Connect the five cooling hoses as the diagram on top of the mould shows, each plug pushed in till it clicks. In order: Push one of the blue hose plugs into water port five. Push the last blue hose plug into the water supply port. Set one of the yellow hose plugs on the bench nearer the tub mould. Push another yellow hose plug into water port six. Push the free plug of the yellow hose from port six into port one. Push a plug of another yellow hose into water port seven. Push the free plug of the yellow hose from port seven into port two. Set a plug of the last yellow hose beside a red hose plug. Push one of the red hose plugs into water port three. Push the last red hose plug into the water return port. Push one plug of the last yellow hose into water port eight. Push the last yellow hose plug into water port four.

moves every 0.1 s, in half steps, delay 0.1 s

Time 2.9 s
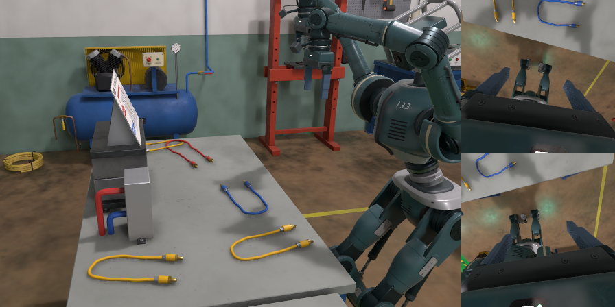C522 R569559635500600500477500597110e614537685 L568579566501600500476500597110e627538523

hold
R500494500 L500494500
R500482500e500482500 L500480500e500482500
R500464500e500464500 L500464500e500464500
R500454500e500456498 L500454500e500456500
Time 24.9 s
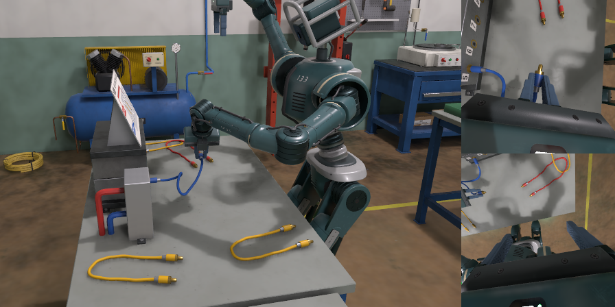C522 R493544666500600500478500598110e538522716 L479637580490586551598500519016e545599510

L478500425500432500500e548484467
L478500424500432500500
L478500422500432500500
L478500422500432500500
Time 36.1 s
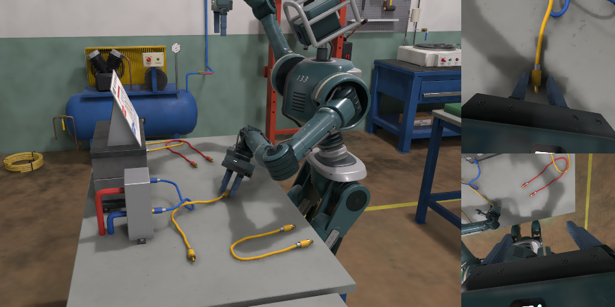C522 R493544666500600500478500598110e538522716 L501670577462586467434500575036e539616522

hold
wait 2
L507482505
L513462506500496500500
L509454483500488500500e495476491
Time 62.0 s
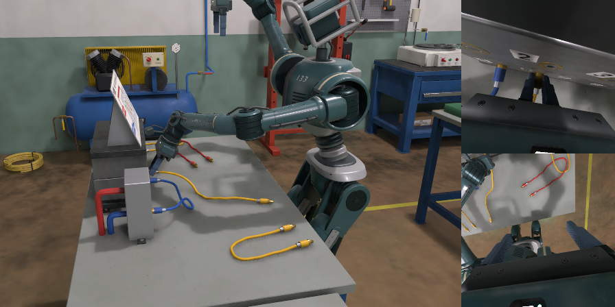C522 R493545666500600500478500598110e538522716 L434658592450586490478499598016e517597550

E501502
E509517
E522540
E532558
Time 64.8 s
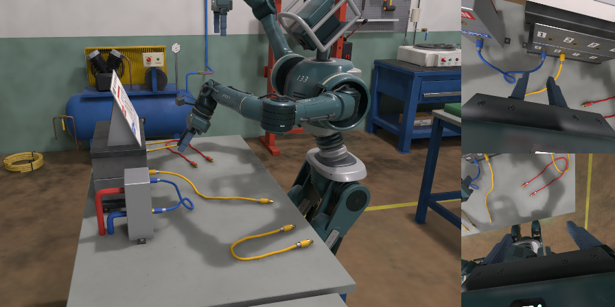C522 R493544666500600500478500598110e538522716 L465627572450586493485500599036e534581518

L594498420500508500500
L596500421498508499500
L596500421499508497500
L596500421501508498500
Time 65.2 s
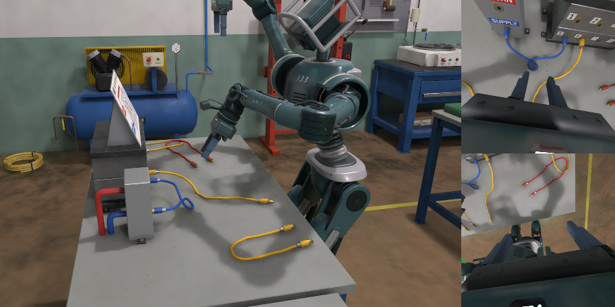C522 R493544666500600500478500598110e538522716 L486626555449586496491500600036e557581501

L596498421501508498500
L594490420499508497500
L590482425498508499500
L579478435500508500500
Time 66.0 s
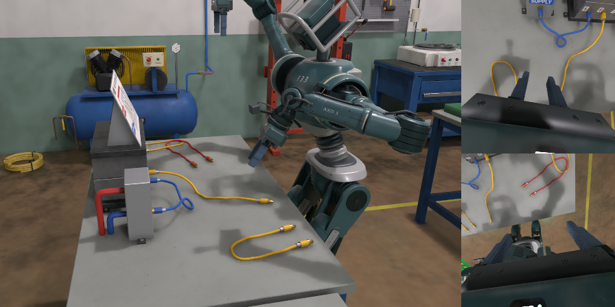C522 R493544666500600500478500598110e538522716 L519620528449586502502499600036e613586496

hold
hold
hold
L500500500500502500500
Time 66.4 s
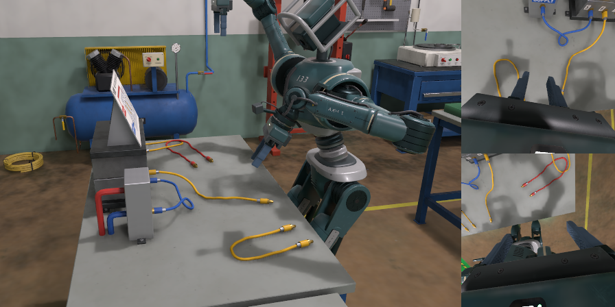C522 R493544666500600500478500598110e538522716 L521619527450586501502499600036e616586497

R498500506499500502500
R495500515497502503500
R494500527494504505500e516504522
R490500539493506508500e524506531
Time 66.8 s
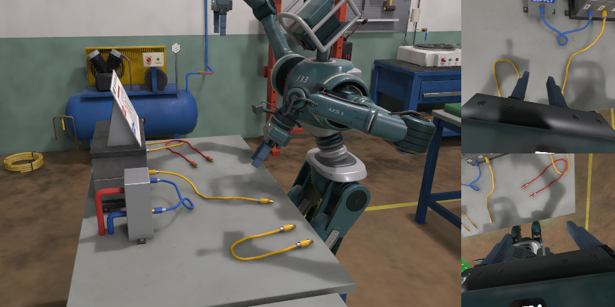C522 R492545668499600499479501598110e539523717 L521619526450586502503499600036e616586497

R488500546492506512500e526512537
R487502557490506513500e530520545
R486506565487506515500e535526551
R484512572487504515500e537534557
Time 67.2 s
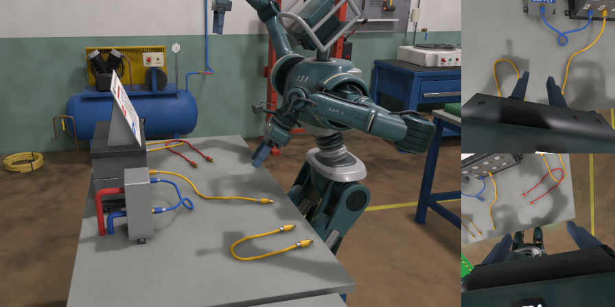C522 R490545679490599492483506598110e544525725 L521620526450586502503499600036e616586497

R483520576485504516500e536542559
R483528576484504518500e537552562
R481536574482500517500e533562563
R479544567482496517500e527570561
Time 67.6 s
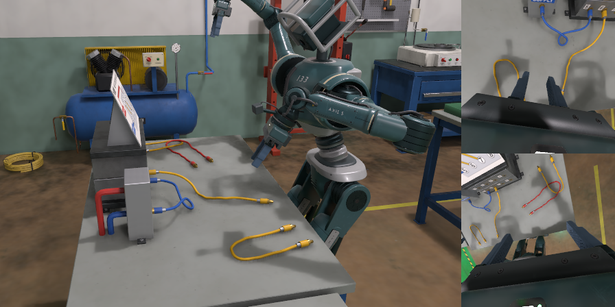C522 R486550695477595481484516597110e552535738 L521619526450586502503499600036e616586497

R475554555481494519500e521580559
R471562539481490521500e511590554
R469568520481484521500e501594544
R465570498483478522500e489598536
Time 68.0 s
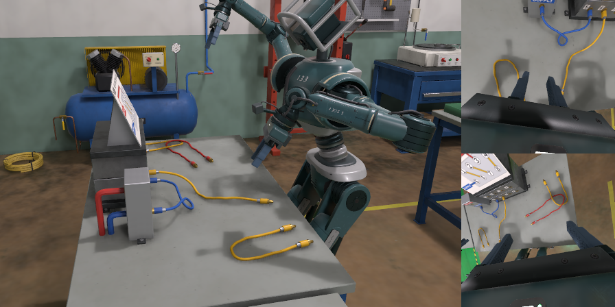C522 R480563706465587464474528593110e557552751 L521619527450586502503499600036e616586497

R464574474483478520500e471602527
R463582457486482510500e457600516
R464596449490492497500e444588504
R469608444495504482500e436584491
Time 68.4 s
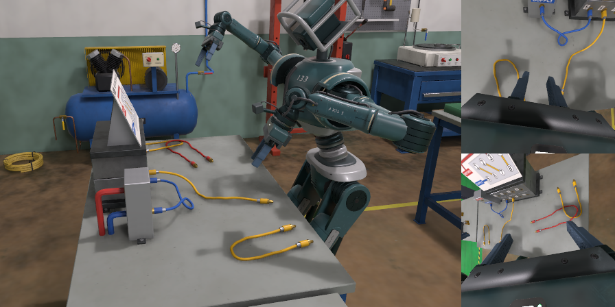C522 R472580699463578449458534584110e551574757 L521619527450586502503499600036e616586497

R476612436501512475500e426576481 Le497508497
R483608428508514473500e423560472
R488594419513512479500e421550463
R494582412515508484500e420542454
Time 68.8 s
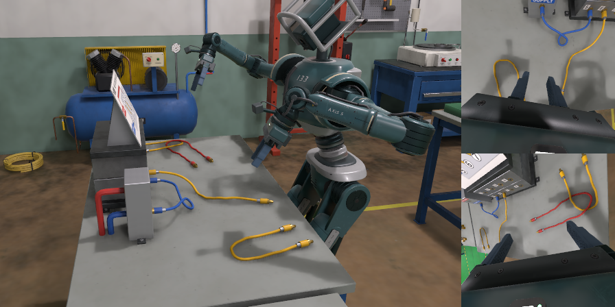C522 R468603684473585454470538588110e536590753 L521619527450586502502499600036e616587497

R497568409518506489500e420532448
R501554408518506495500e425518445
R506544412518506502500e433510446
R509534417519504508500e438498445
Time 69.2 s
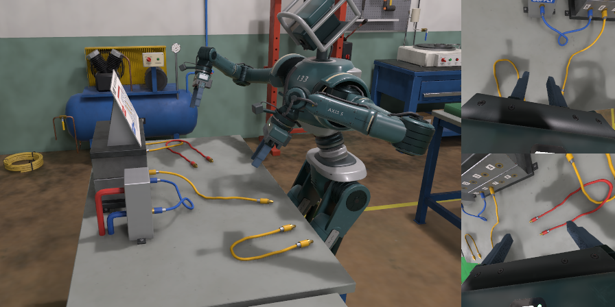C522 R467617664476591467477528593110e518598742 L521619526450586502502499600036e616587497

R509524423517504512500e441492440
R509518430517504514500e446488439
R511512438514502515500e455484444
R510508447512500516500e463482451
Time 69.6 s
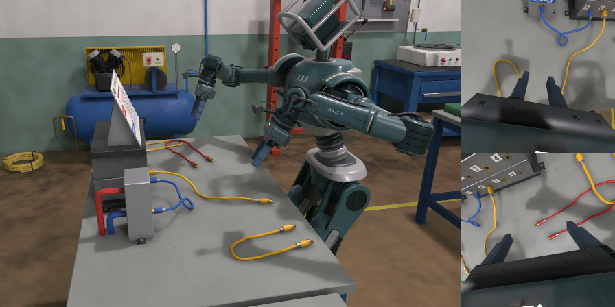C522 R470622648467592480478513597110e505596729 L521620527450586502502499600036e616587497

R510504453510500516500e469480457
R510504461508500515500e476482463
R508502469504500514500e482484469
R505500476503500511500e486488477
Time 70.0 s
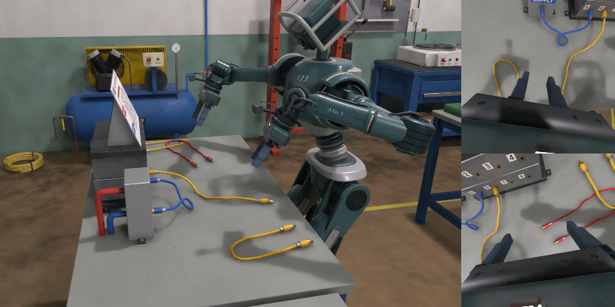C522 R472623638456589487477503597110e498592719 L521619526450586502502499600036e616587497

R505498483504500508500e488490477
R504500489503500505500e493492483
hold
hold
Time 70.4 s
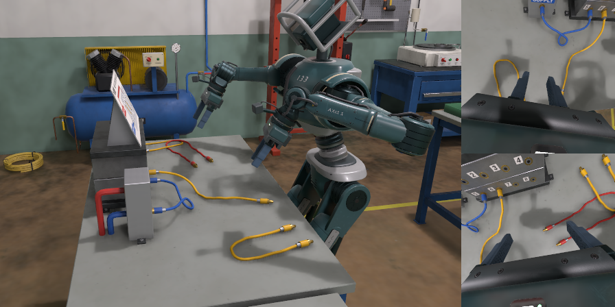C522 R473623635451586489477500597110e496590715 L521619526450586502502499600036e616587497

hold
hold
R508502488500488500460
R517508474500474500460
R525512460500462500460
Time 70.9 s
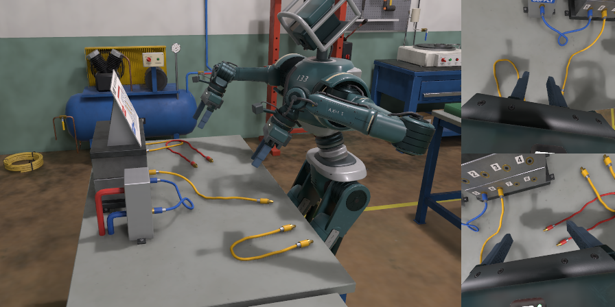C522 R473623634452587487474500597110e496590715 L521619527450586502502499600036e616587497

R532516451500452500500
R539518441500442500500
R543520436500434500460
R546522433500432500460
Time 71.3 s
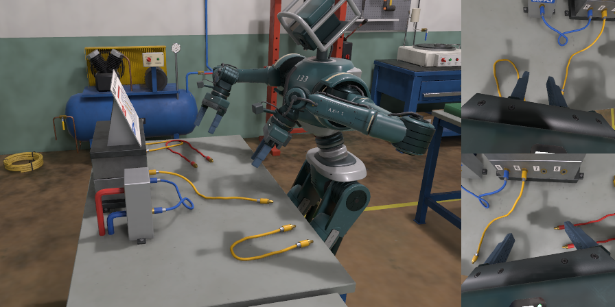C522 R480627623459587471442500582098e495593713 L521619527450586502502499600036e616587497

R546522433501432498460
R547520435500432500460e490508472
R547520435498432499465
R549520436500432500500
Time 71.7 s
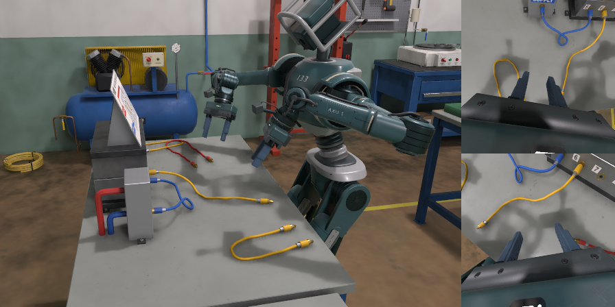C522 R490632609479587455409500542062e493596707 L521619527450586502502499600036e616587497

R549520438500430500500
R550520440500430500500
R550522440500432500500
R550522440500432500500
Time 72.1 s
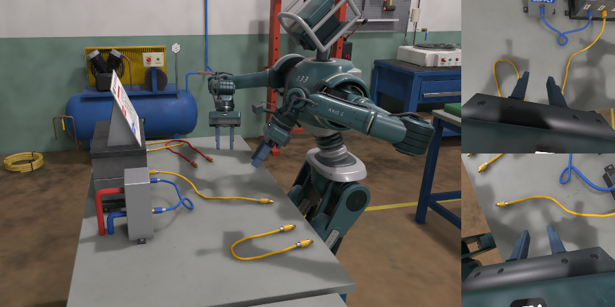C522 R501636595505587451400500492036e491599696 L521619527450586502502499600036e616588497

R549522442500430500500
R549522444500430500500
R546520445497432501500
R546520445497432501500
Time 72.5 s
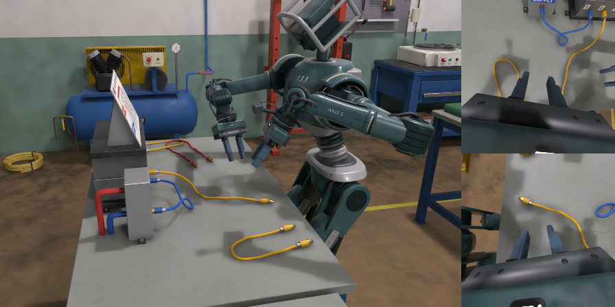C522 R512641583529587460418501443036e490603679 L521619527450586502502499600036e616588497

R546520445499432502500
R546520447500432500500e528498398
R543522450500434500500e535494402
R536524457497444501500
